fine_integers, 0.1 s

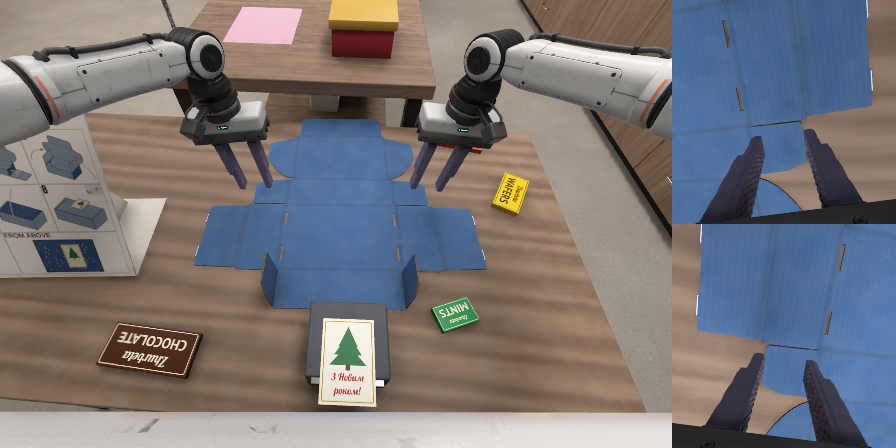R 585 -188 68, -1 12 -99, 1 99 12, 44. L 591 169 66, -2 -12 -99, 2 99 -12, 44. Base. Head 0 55. Camera 143 0 550, 57 0 -82, 0 -100 0
58532,-18790,6812,-200,-31294,-1931,4404,59114,16877,6647,-356,-31207,1898,4445,0,0,0,15,9586

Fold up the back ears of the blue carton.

59823,-19407,5699,-213,-31416,-1754,4404,60472,17423,5575,-343,-31329,1695,4445,-8,-2,-2,19,9583
